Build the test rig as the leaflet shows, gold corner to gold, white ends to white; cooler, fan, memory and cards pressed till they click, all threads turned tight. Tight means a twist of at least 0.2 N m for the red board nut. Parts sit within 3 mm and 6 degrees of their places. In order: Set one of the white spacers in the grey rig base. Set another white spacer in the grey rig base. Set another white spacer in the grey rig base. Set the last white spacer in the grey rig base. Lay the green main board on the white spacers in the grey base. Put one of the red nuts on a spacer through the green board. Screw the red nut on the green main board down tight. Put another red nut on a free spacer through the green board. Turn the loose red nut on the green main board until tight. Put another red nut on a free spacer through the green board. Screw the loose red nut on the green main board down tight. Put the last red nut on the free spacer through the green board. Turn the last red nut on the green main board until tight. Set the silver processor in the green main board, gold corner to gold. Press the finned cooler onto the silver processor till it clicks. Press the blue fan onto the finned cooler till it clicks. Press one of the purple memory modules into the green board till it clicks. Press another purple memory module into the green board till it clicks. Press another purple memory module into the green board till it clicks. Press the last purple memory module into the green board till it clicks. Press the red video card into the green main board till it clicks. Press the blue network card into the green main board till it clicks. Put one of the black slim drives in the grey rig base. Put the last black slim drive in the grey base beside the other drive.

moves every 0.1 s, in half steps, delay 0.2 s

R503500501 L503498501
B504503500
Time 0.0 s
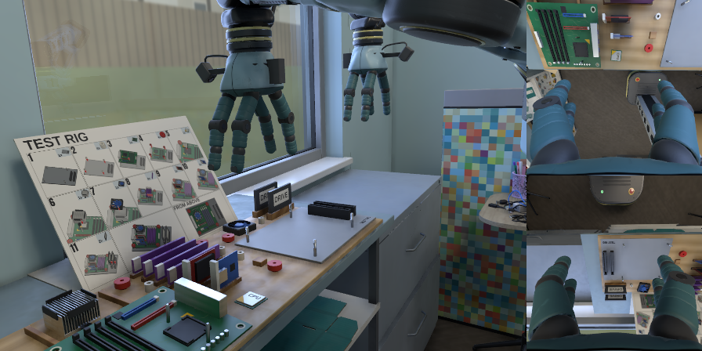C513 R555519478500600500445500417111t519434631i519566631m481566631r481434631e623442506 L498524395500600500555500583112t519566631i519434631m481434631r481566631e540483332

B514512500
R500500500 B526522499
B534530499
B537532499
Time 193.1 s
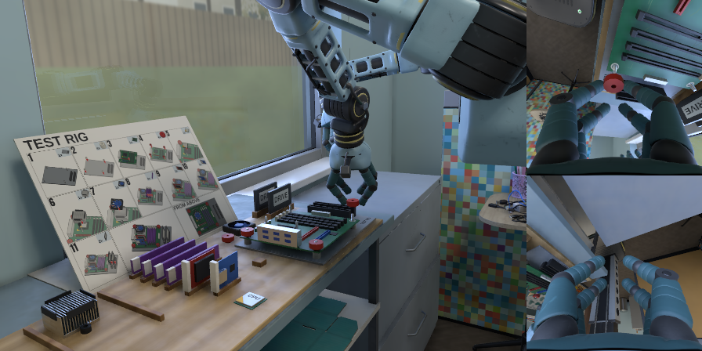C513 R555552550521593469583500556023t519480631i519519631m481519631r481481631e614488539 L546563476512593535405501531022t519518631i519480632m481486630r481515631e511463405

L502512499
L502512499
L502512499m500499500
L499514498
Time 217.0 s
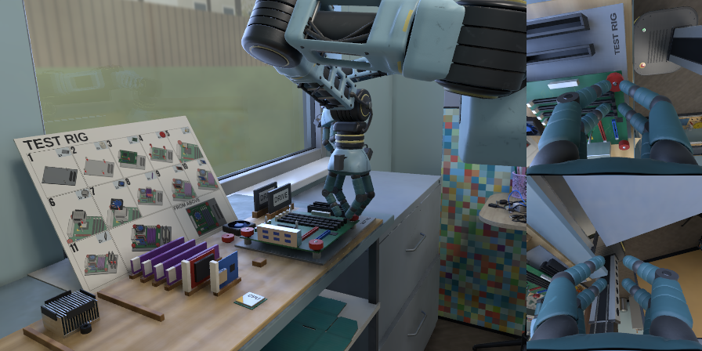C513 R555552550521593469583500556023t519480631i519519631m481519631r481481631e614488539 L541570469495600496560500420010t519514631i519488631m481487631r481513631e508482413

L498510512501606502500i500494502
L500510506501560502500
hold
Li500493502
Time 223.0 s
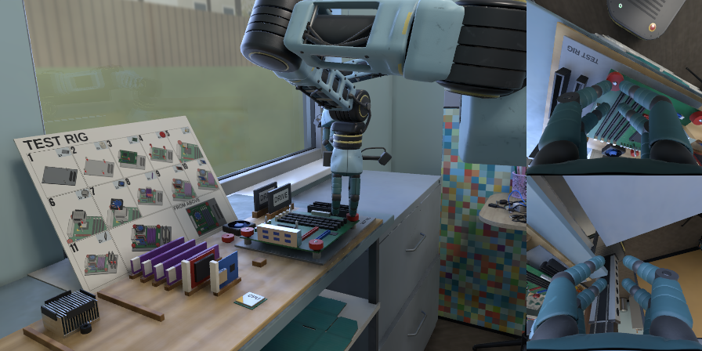C513 R555552550521593469583500556023t519480631i519519631m481519631r481481631e614488539 L541570473494600502486501401008t518514631i519489630m481486631r481513631e508484412

L501510497t500502501i500479505m500498500r500503500
L501504497i500478505
L501498497499494503500t500501500i500477505r500502500
L501496493499454503500i500488503
L502494484499408503500i500508498
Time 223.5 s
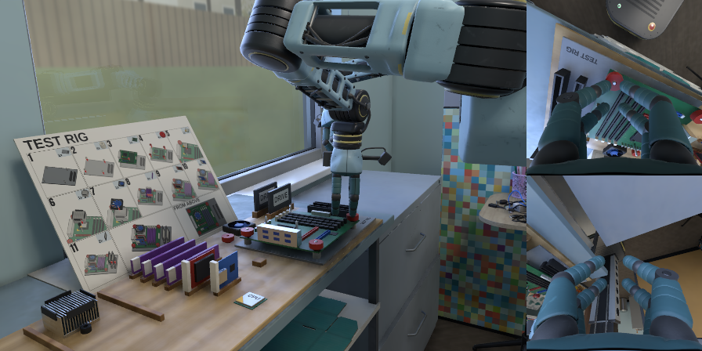C513 R555552550521593469583500556023t519480631i519519631m481519631r481481631e614488539 L541570472494600501485500401022t518515631i519477634m481485631r481515631e508484412

L504496479499374503500i500514496
L508498477498358501500i500513496
L510498478500352500500e503494503
L516500480500350500500e503492501
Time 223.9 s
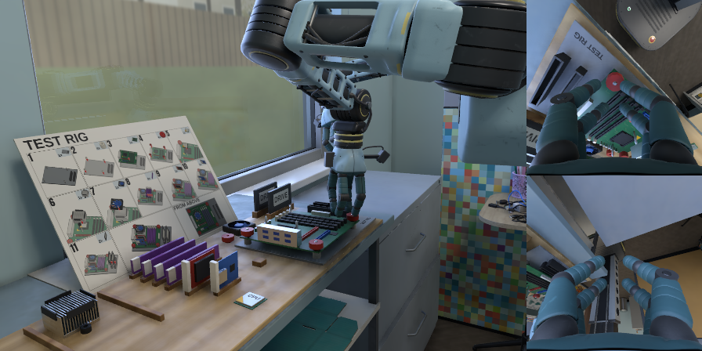C513 R555552550521593469583500556023t519480631i519519631m481519631r481481631e614488539 L541569470493600497535500406020t518515631i519479633m481485631r481515631e508483412

L518500486500350500500e506488504
L521500489500350500500e503494503
L524500494500350500500e503494503
L523500497500350500500e503494503
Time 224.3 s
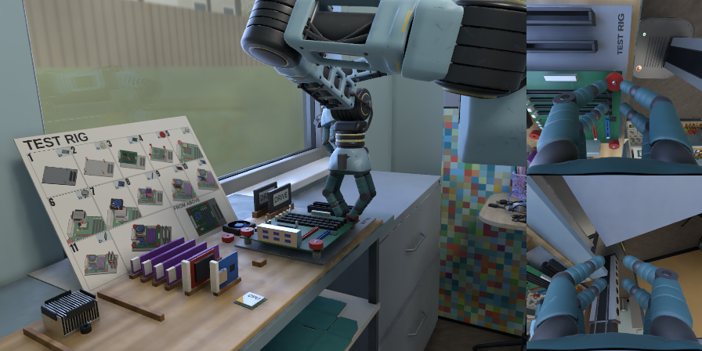C513 R555552550521593469583500556023t519480631i519519631m481519631r481481631e614488539 L544569468498600493594499465015t518515631i519484631m481484631r481515631e509481413

L520500502500352500500e507490506
L518498508500352500500e509486507
L516498513500350500500
L514500514500350500500
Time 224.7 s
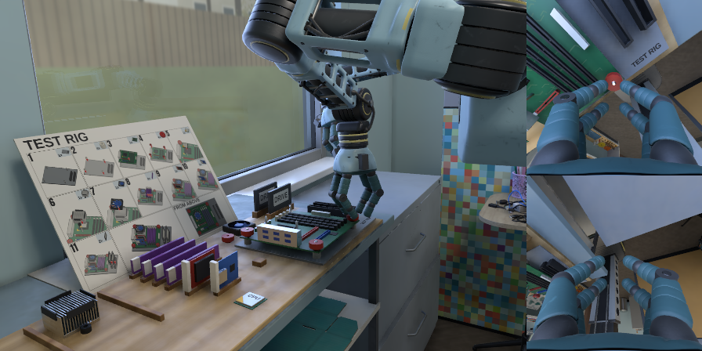C513 R555552550521593469583500556023t519480631i519519631m481519631r481481631e614488539 L548569468504600495583500556015t518515631i519484631m481484631r481515631e510479413

L510500518500350500500
L508500518500350500500
L501498519500350500500e518474512
L497500519500350500500i500501500m500502500r500499500e523470514
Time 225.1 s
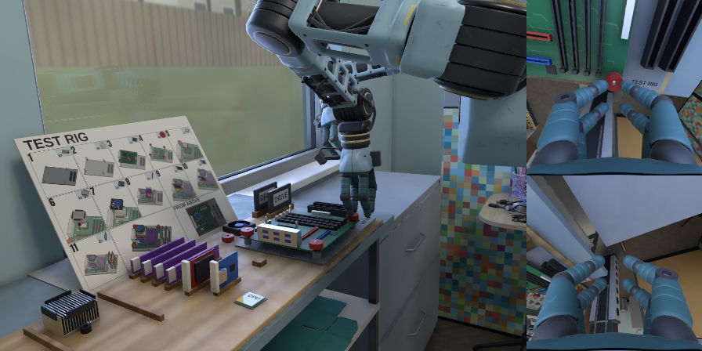C513 R555552550521593469583500556023t519480631i519519631m481519631r481481631e614488539 L549569471507600499522500597015t518515631i519484631m481484631r481515631e512476415

L492500516500352500500t500493498i500511496m500512496r500488496e525466513
L486500514500352500500t500499500i500501500m500502499r500498499e528468514
L483498511500350500500t500490496i500515494m500516493r500484493e530466514
L484500509500358500500t500502501i500497502m500496502r500504502e532468515
